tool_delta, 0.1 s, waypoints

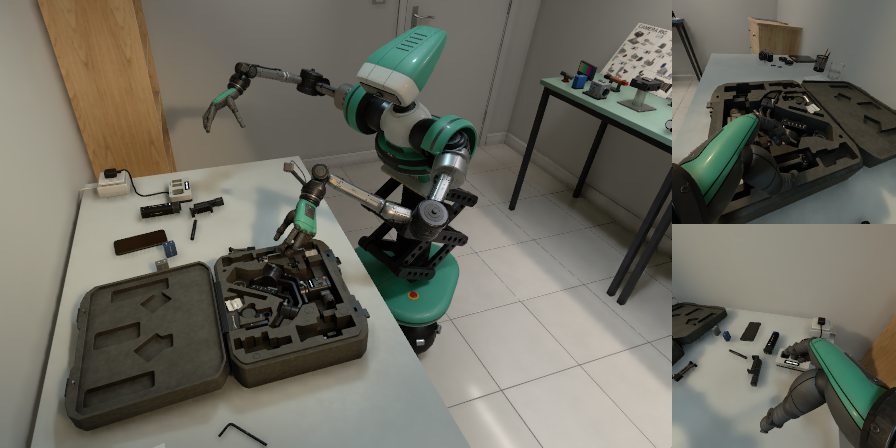R -369 645 1463, 19 80 -57, -96 1 -30, 96, tips 15 -12 123, 21 106 124, 4 106 125, -13 107 122, -28 104 102. L -136 762 965, -64 74 -21, -30 1 96, 46, tips 15 -17 124, 24 -75 125, 7 -81 125, -10 -41 64, -22 -40 58. Base. Camera 1615, 1 58 81, 100 -2 0

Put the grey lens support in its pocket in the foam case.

R500500499499501500500 L513500484500500500499t500501500i499500500m500505500r500501501l500501501 B500500500
